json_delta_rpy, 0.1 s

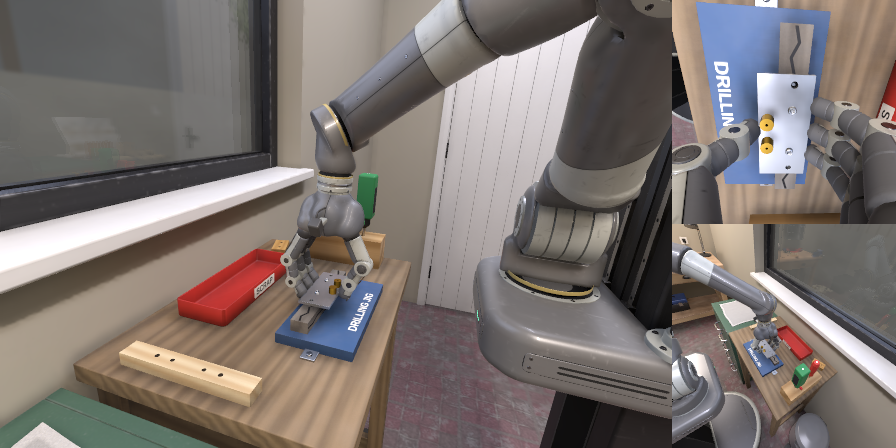R 428 73 908, 4 0 -100, 100 0 4, 50, tips 0 -38 176, 30 36 178, 0 36 178, -30 36 178. Camera 242 616 1200, 29 -91 -29, -95 -32 5

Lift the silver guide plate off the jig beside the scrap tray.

{"arm": {"position": {"x": 0.2, "y": -0.1, "z": 8.0}, "grip": 0.23}}
